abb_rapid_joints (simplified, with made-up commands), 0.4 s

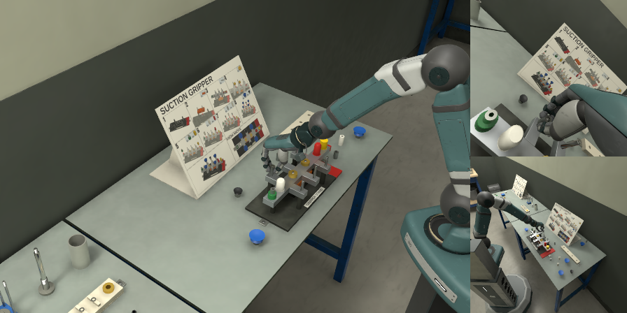R joints 53 18 124 -2 1, 383 -400 929, 4 -3 -100, 59 -80 5, 6, tips 15 35 124, 24 56 125, 5 56 125. Torso joints 593. Base. Camera 898 680 1906, -27 -74 -62, -95 31 5
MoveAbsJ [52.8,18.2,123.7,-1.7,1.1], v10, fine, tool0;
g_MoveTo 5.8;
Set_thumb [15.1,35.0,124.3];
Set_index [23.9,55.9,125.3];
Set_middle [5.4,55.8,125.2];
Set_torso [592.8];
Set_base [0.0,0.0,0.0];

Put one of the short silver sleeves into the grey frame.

MoveAbsJ [52.8,19.4,124.0,-3.3,1.1], v30, fine, tool0;
g_MoveTo 0.0;
Set_thumb [14.2,48.7,120.0];
Set_index [22.2,49.0,122.5];
Set_middle [5.4,49.6,121.8];
Set_base [0.1,0.0,0.0];
